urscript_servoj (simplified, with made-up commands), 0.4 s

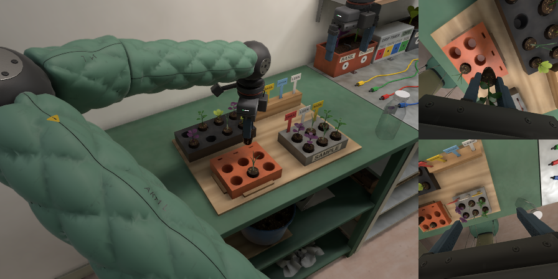R joints 120 51 -98 108 -68 98 -122, 700 -241 298, 0 0 -100, 0 -100 0, 110. L joints 126 34 -120 115 114 -72 122, 671 81 153, 1 0 -100, 79 -61 0, 29. Torso joints 557. Camera 124 388 670, 71 -25 -66, -38 -92 -6
right: servoj([2.0904, 0.8824, -1.7152, 1.8828, -1.1847, 1.7144, -2.1363])
right: rq_move(0)
left: servoj([2.2063, 0.5914, -2.0924, 2.0102, 1.9848, -1.2495, 2.1250])
left: rq_move(187)
set_torso([0.557])

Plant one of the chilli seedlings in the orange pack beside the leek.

right: servoj([2.0907, 0.8806, -1.7150, 1.8808, -1.1844, 1.7152, -2.1365])
left: servoj([2.2250, 0.5577, -2.0782, 2.1187, 1.9853, -1.2026, 2.2520])
left: rq_move(192)
set_torso([0.556])
